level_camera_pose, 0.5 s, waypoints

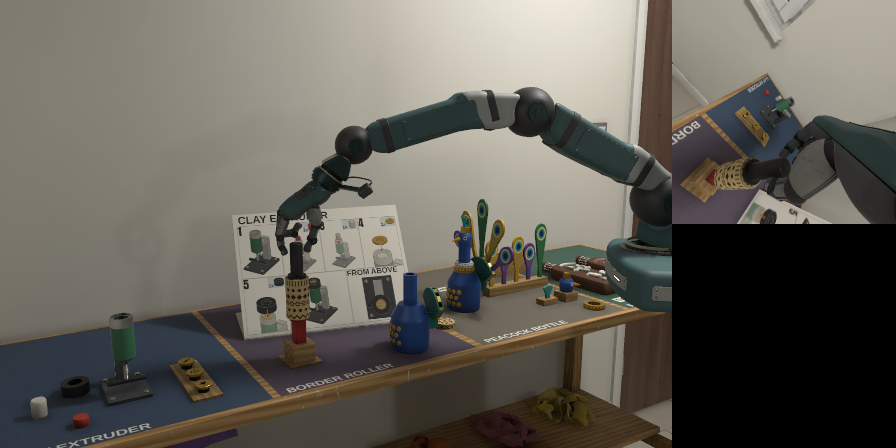R -87 286 1233, -11 96 24, -91 0 -41, 20, tips 15 23 124, 15 72 125, 6 43 74. Base. Camera 1328, 0 19 98, 100 2 0
R478572558489596524409500459020t500500500i500500500m500500500 B500500500

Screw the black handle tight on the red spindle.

R478571558488596525409500459000t500510500i500489500m500500499
